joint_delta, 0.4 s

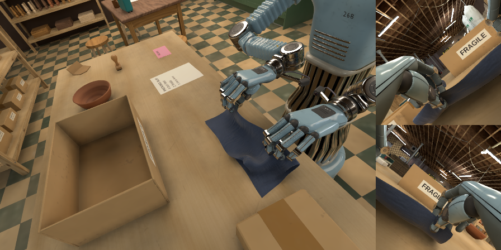R joints 65 21 -68 108 -17 -93 82, 587 95 45, 50 2 -87, 87 3 50, 1, tips 17 79 126, 24 99 127, 6 95 128, -11 91 122, -28 95 106. L joints 10 59 -9 125 3 -45 56, 582 285 47, 50 2 -87, -87 1 -50, 0, tips 16 -76 127, 25 -91 128, 7 -92 127, -11 -91 123, -28 -93 106. Torso joints 339. Camera 828 496 481, -14 -68 -72, -91 38 -18

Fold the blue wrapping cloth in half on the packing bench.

R480493488509494486499499t500506498i500497499m500495499r500500500l500500500 L471472500518472474507500t501487495i498506498m499504499r500500500l500499500
